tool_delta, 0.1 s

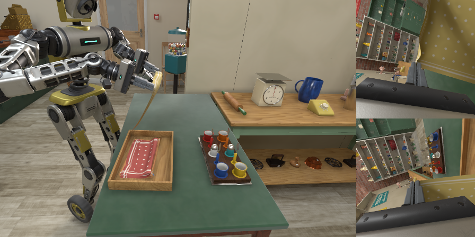R -91 230 687, 94 35 1, -35 94 0, 1. L -94 230 927, 87 32 -37, -35 94 0, 2. Base. Camera 543, 2 46 89, 100 -4 0

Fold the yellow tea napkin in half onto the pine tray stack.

R499499498500500500499 L500500498500500500498 B515500500
